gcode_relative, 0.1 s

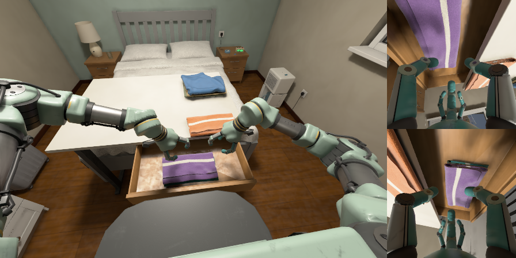R 474 -181 894, 16 37 -92, -89 46 3, 59, tips 0 -38 147, 33 19 146, -32 19 147. L 474 4 892, 16 -38 -91, 89 46 -4, 59, tips 0 38 146, 32 -19 146, -32 -19 146. Base. Head -8 48. Camera 104 -12 1432, 66 -9 -75, -14 -99 0

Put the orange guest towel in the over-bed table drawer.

T1 G91 G1 X9.1 Y-7.9 Z0.4 A0.0 B0.0 C0.0 S59.8
T2 G91 G1 X9.3 Y-10.0 Z0.9 A0.0 B0.0 C0.0 S58.6
